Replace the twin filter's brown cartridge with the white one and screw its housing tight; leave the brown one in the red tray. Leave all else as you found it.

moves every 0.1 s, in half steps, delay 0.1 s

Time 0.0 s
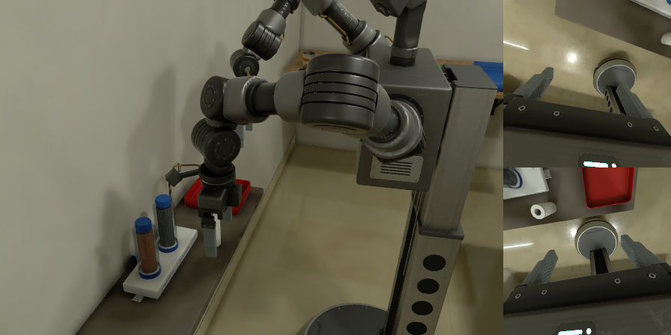C529 R493637544500600500521500598110e532534585 L482640431500600500521500598110e529550396

hold
B499500497
B498500488
B496500474
R502500504 L500498504 B493500460
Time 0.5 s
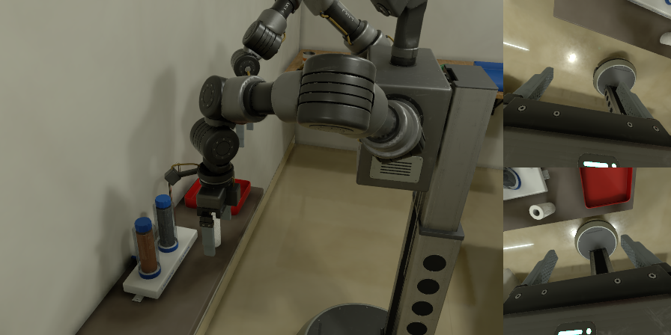C529 R495637547500600500524500597110e535534587 L480640435500600500524500597110e526550398

L499498506 B491500449
B489501439
L502498504 B488501430
B487501425
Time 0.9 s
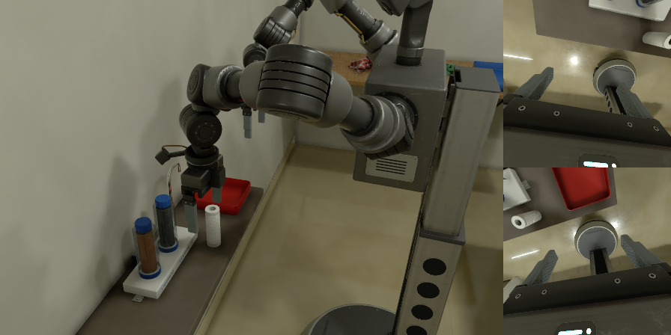C529 R504637564500600500539500592110e551534597 L471640457500600500540500592110e510550413

B487501421
R502500502 B486501418
B486501419
B486501421
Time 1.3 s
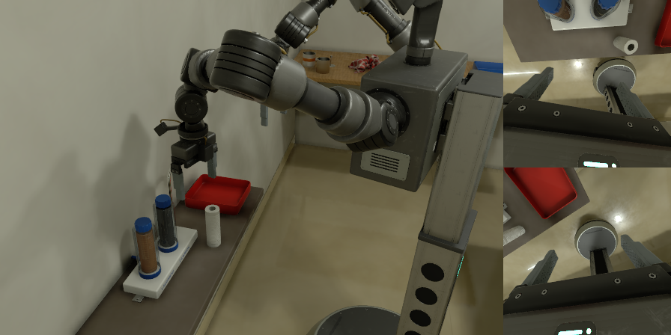C529 R522638585500600500559500580110e574534606 L464640488500600500560500580110e492550436

B487501427
R500498498 B488501433
B490501443
B492501453
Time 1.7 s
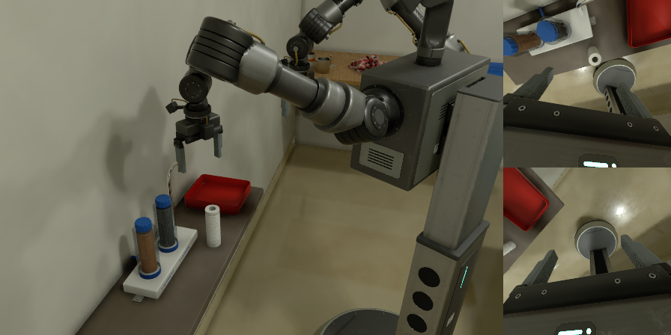C529 R538637597500600500573500569110e591533609 L465640512500600500573500569110e484550454

R498500498 L498500498 B494500465
B496500477
R496500498 L498500496
hold
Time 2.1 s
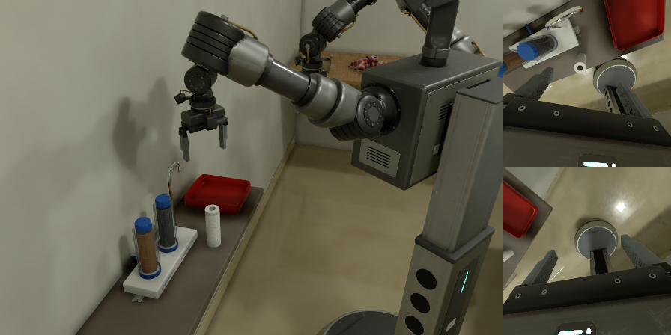C529 R547637603500600500579500562110e604533609 L466640524500600500579500562110e479550467

hold
hold
L502500500
R502500500
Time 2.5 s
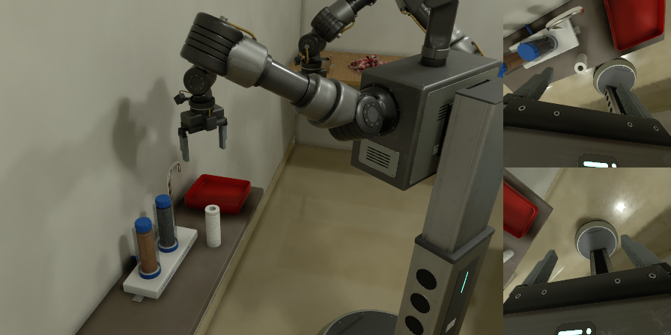C529 R547637602500600500579500562110e603534609 L466640524500600500579500562110e479550466

hold
hold
hold
R500504500 L500504500
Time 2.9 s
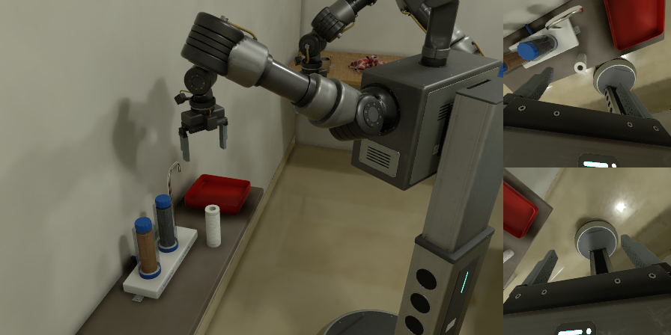C529 R547637602500600500579500562110e603534609 L466640523500600500579500562110e479550466

R502516500e500518500 L500516500e500518500
R502534500e500536500 L502534500e500536500
R500550500e500550500 L500550500e500550500
R498556502e496552502 L500558502e498552502
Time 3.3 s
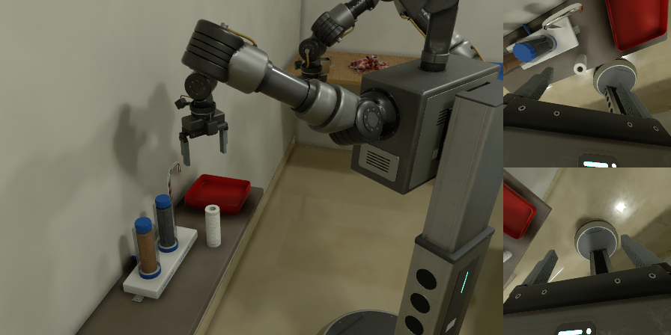C529 R547642602500600500579500562110e603537609 L466645523500600500579500562110e479553466

R500554500e496550502 L500554500e498550502
R500548500e498546502 L500548500e498546500
R502540500e502542500 L500538500e502542498
R502526500e506534497 L502526500e504534498
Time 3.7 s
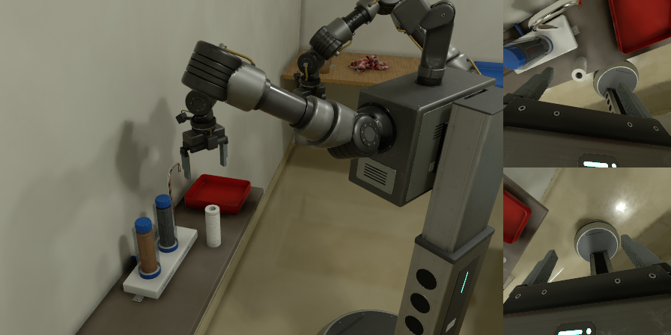C529 R547653602500600500579500562110e603549610 L466656524500600500579500562110e479565467

hold
hold
hold
hold
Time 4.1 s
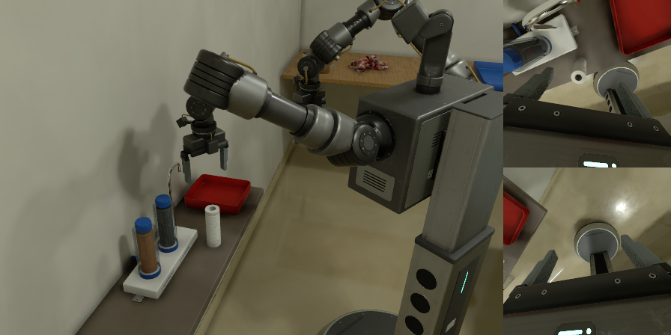C529 R547655602500600500579500562110e603551609 L466657524500600500579500562110e479568466

hold
L493498489500508500497
L484492474500520500490
L468486453500538500500e514496461
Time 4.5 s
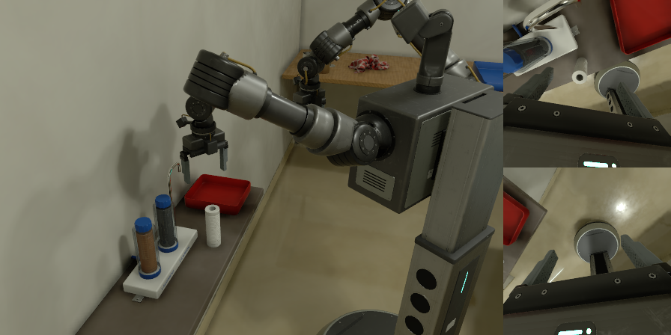C529 R547655602500600500579500562110e603551609 L465657522500600500581500559106e479568466

L452482431500554500490e523490452
L440478414500570500500e529486449
L435480407500578500491e533480453
L433482403500584502500e528482461
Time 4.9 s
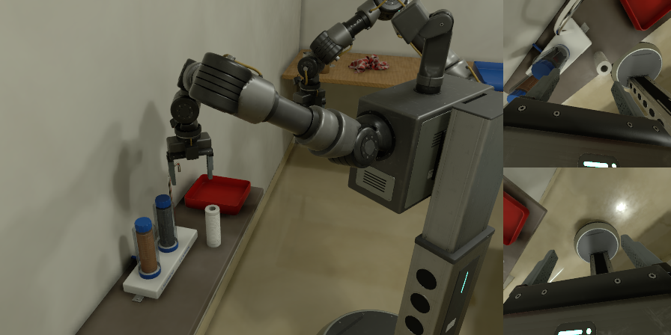C529 R547655602500600500579500562110e603551609 L454653506501600501599499517081e485566455

L431486401498584502500
L431492399498582502500
L431500401498578502500
L435506407500572502500
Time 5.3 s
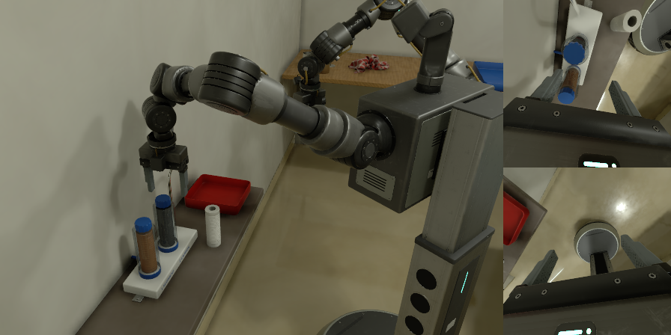C529 R547655602500600500579500562110e603551609 L443651489500600501595500468081e488564450

L442508416500564502497
L456506437498548502500
L472504461498532502500
L488502483498516500500
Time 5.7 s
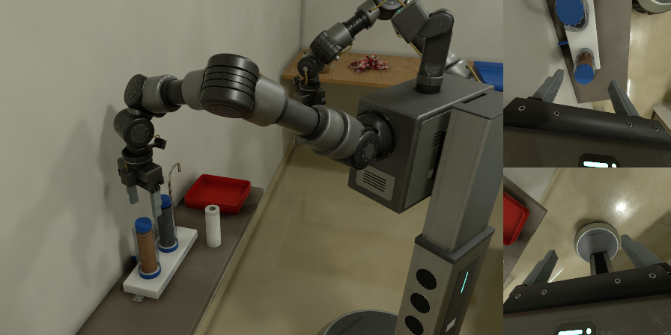C529 R547655602500600500579500562110e603551609 L432653473500600500574500433078e488565449

hold
hold
L500500500500500502500
hold
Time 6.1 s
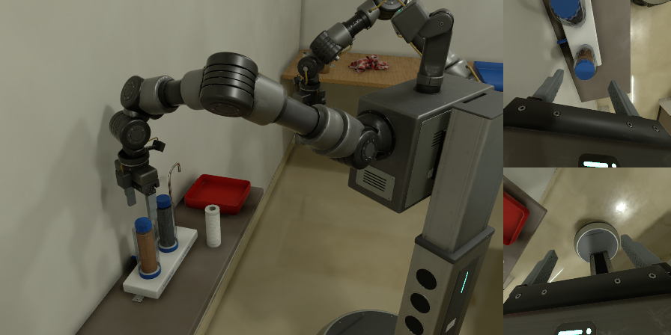C529 R547655602500600500579500562110e603551609 L432653473500600500572500431078e488565449

hold
hold
L500510502
L498524504
L498546504
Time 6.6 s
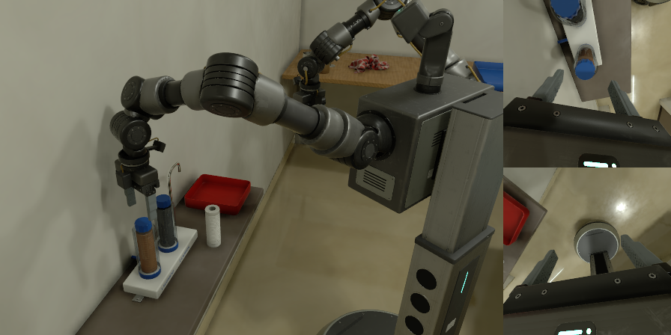C529 R547655602500600500579500562110e603551609 L431654473500600500572500431078e488565449

L495564506500500500497
L498574504
L498572502
L500556500
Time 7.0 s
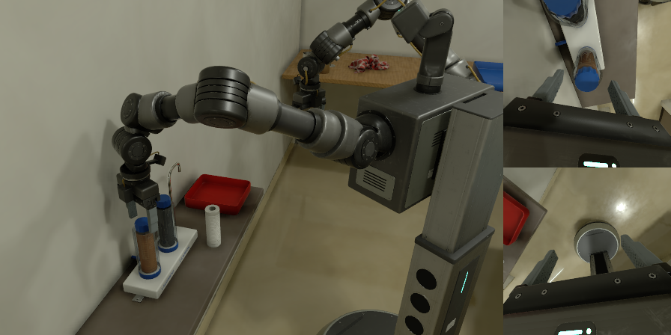C529 R547655602500600500579500562110e603551609 L431665473500600500572500431078e484572448

L500538500
L500516502
hold
hold
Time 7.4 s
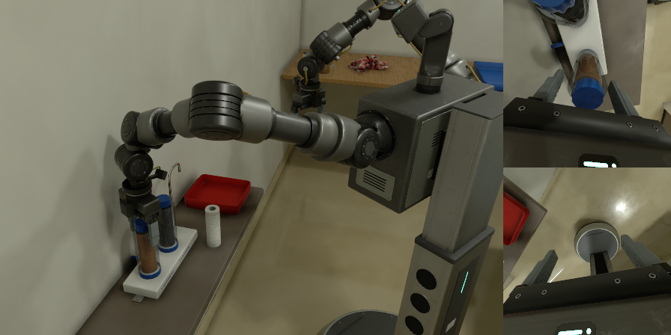C529 R547655602500600500579500562110e603551609 L431674474500600500572500431075e482577447

L502500498500500500460
L500500498500500500460
L500500500500500500460
L500500500500500500490
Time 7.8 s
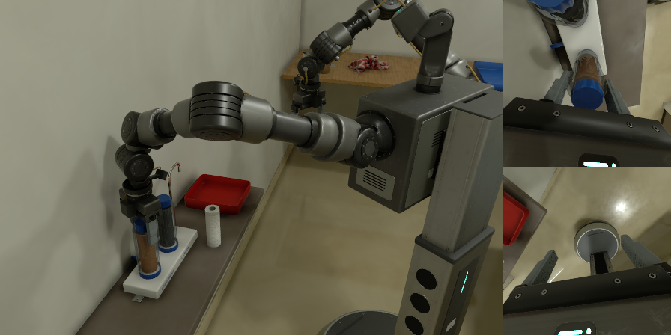C529 R547655602500600500579500562110e603551609 L431674473500600500572500431057e482577447

L500500500500500500490
L500500500500500500490
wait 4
L500500500500454500500
L500500500500408500500
L500498500500380500500
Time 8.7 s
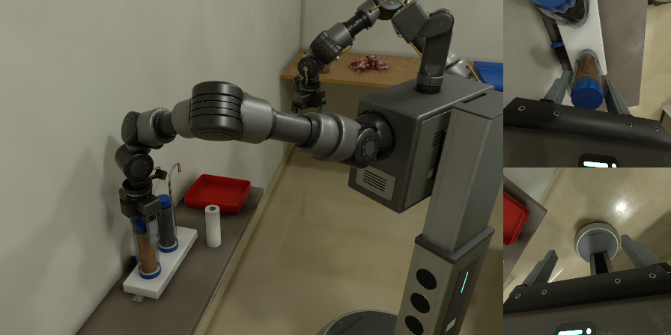C529 R547655602500600500579500562110e603551609 L431674473500600500578500437057e482578447

L500498500500376500500
L500498500500376500500
L500498500500376500500e498510498
L500498502500378500500
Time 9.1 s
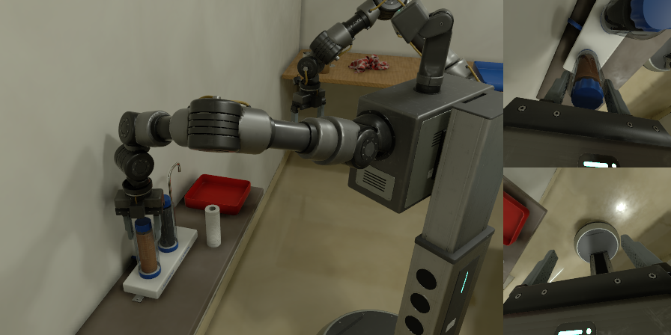C529 R547655602500600500579500562110e603551609 L431673473500600500599500515057e481584443

L500498502500378500500e500496504
L500498500500378500500e500498500
L500498500500376500500e502492502
L500498500500378500500
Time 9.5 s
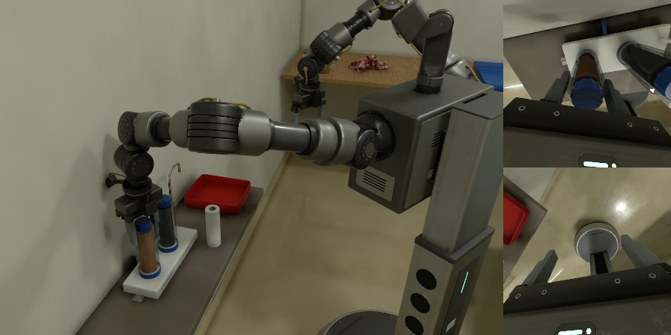C529 R547655602500600500579500562110e603551609 L431673473500600500555500584057e481584443

L500498500500392500512e500506496
L500500502500470500500
L502500502500556500500
L502500500500610500500e505470515
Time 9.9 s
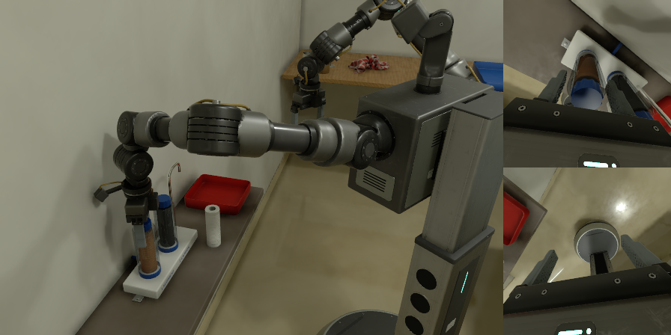C529 R547655602500600500579500562110e603551609 L430673473500600500496500600069e481585443

L502498500500622500500
L502498498500624500500
L502500500500624500500
L500500500500622500500
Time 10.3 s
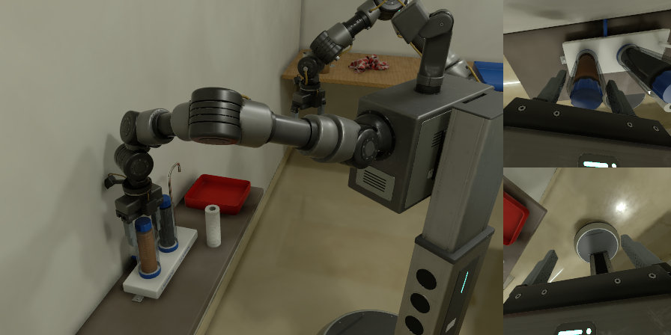C529 R547655602500600500579500562110e603551609 L431673474500600500568500574069e481579446

L500500500500622500500e504468524
L500498500500622500500
L500498500500622500500
L500500500500620500500
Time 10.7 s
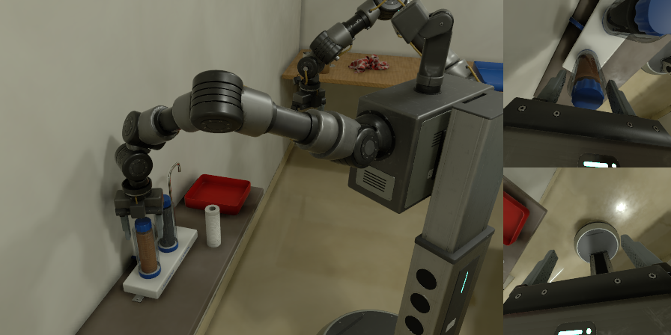C529 R547655602500600500579500562110e603551609 L430673473500600500600500498069e482573451

L500500500500608500460
L500498500500530500460
L502498500500444500460e501508488
L500498502502388502460
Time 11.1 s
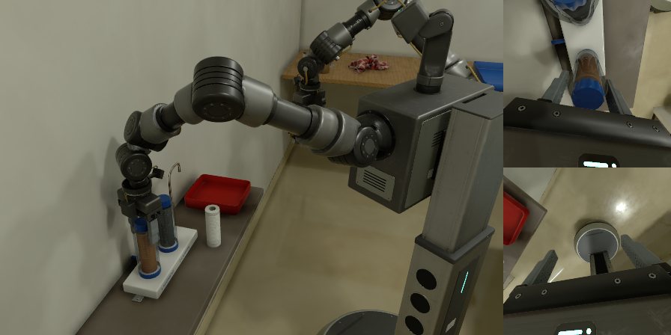C529 R547655602500600500579500562110e603551609 L431673473500600499580499440058e482569455

L500498502502376502490
L500498502502376502490
L500498502500378502490
L500498502500378502500e498526478
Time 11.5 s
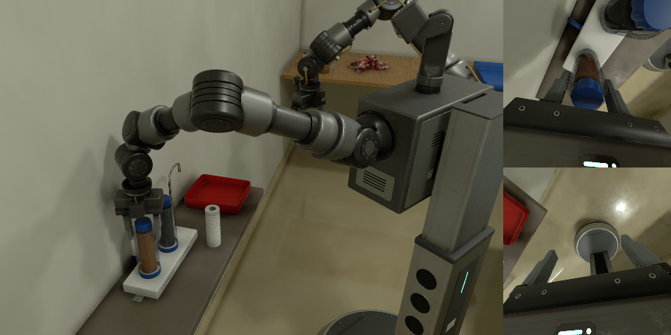C529 R547655602500600500579500562110e603551609 L431673473501600500599499515058e482574450

L500498502500376502500
L500498502500376502500
L500498502500378502500
L500498502500378502500
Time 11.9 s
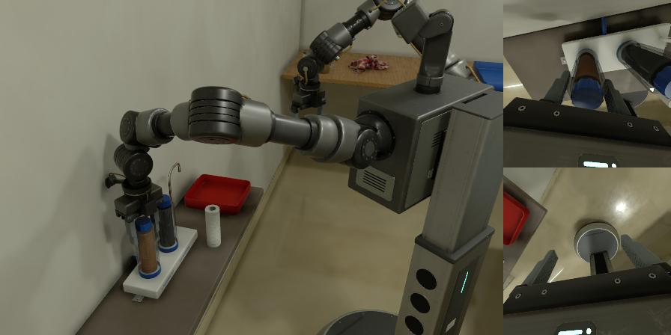C529 R547655602500600500579500562110e603551609 L431673473501600500555500583057e481580446

L500498502500394502511
L500498502500470502500
L500498502500556502500e503480508
L500500500500610502500
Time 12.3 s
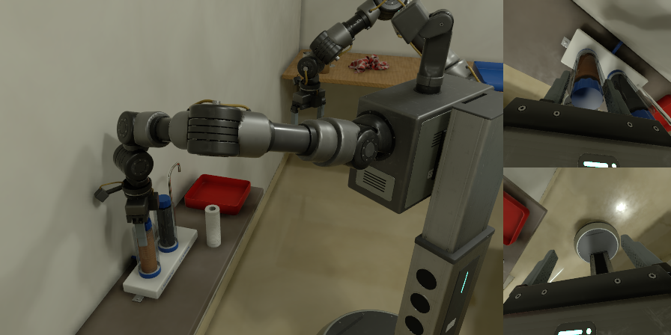C529 R547655602500600500579500562110e603551609 L431673474500600501503499600068e481583444

L500500500500622502500
L500500500500622500500
L500500498500622500500
L500498498500622500500
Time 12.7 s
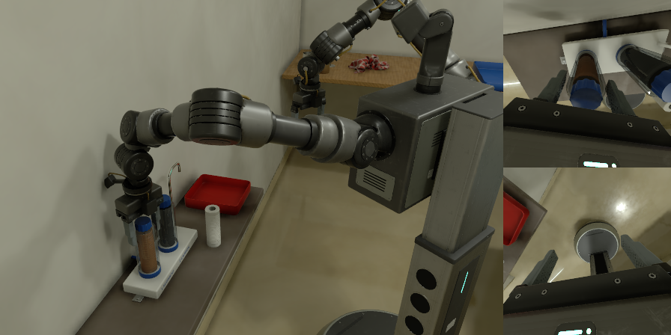C529 R547655602500600500579500562110e603551609 L430673474500600500568500574068e482579446

L500498500500622500500e506466525
L502498502500622500500
L502500500500622500500
L502500500500622500500
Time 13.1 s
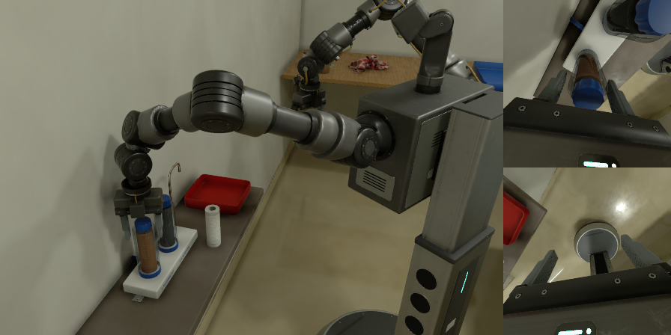C529 R547655602500600500579500562110e603551609 L430673473500600500600500499068e482573451

L500500498500608500460
L500498500500528502460
L500498500500442502460
L500498502502388500460e498522476
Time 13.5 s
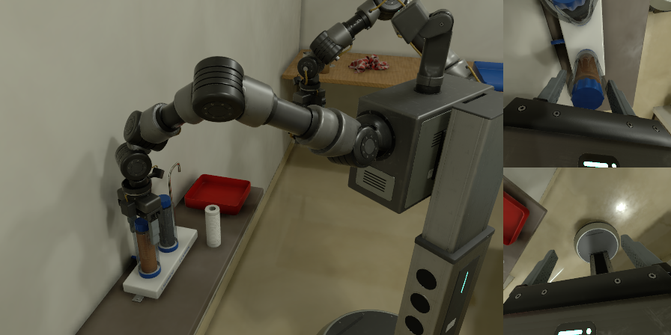C529 R547655602500600500579500562110e603551609 L431673473500600500580499441065e482569455

L500500500502378500490
L500500500500376500490
L500500500500376500490
L500500500500376500500
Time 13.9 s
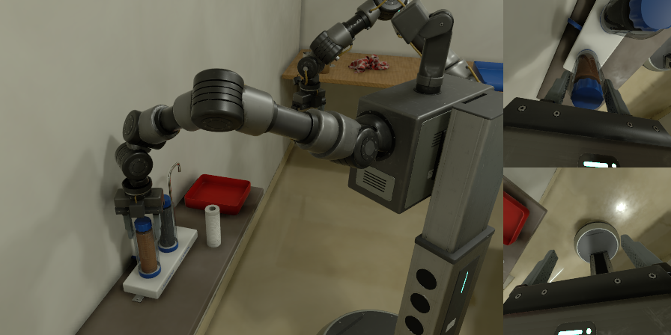C529 R547655602500600500579500562110e603551609 L431673473500600500599500515057e482574450

L500500502500378500500
L500500502500378500500
L500500502500378502500e498526484
L500500500500378502500
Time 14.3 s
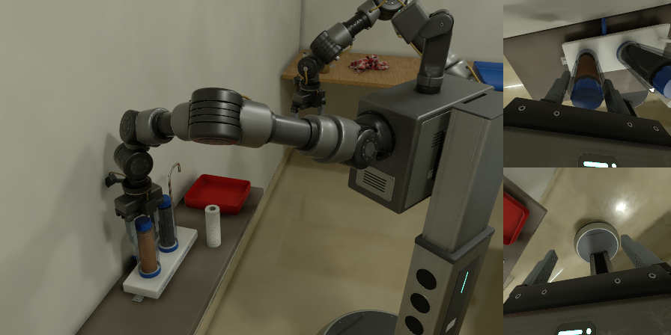C529 R547655602500600500579500562110e603551609 L431673473500600500546500589057e481582445

L500500500500386502500
L500500500500424502500
L500500500500466500500
hold
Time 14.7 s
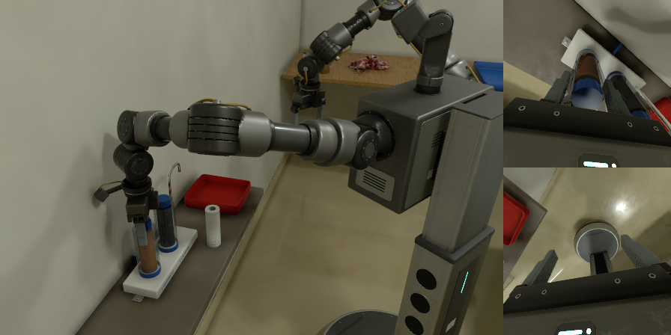C529 R547655602500600500579500562110e603551609 L431673473500600500486500599057e481585443

L500500502
hold
hold
L500500502500548500512
L500500502500594500500
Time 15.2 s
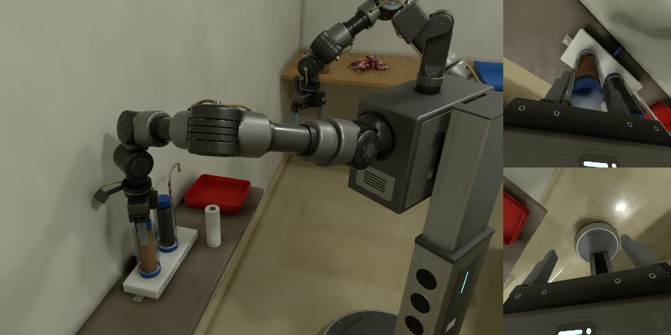C529 R547655602500600500579500562110e603551609 L431673473500600500482500598057e481585443

L502500500500620500500
L502498498500622502500e507466515
L502498498500622502500
L500498498500622500500
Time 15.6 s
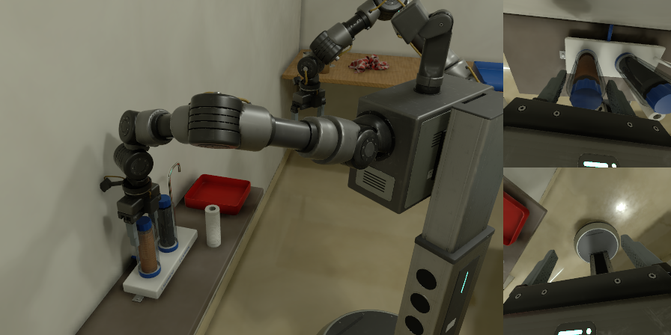C529 R547655602500600500579500562110e603551609 L431673474500600500551500586069e482580445

L500500500500622500500
L500500500500622500500
L502500500500622500500
L502498500500622500500e503468530
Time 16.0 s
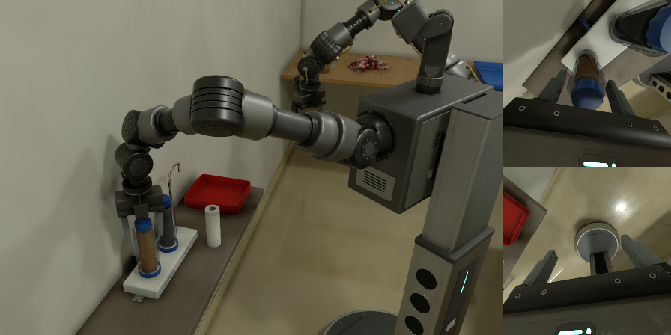C529 R547655602500600500579500562110e603551609 L431673474500600500600500510069e482573450

L500498500500622500500
L500498500500606500460
L500500500500530500460
L500500500500444500460
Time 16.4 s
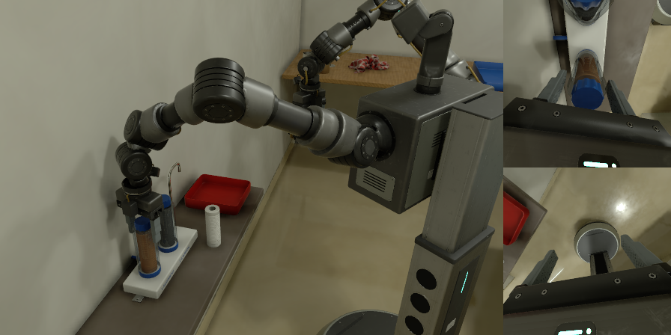C529 R547655602500600500579500562110e603551609 L431673474500600500579500439069e483569455

L500500500500390502460
L500498500500376502490
L500498500500376502490e497526474
L500498500500376502490
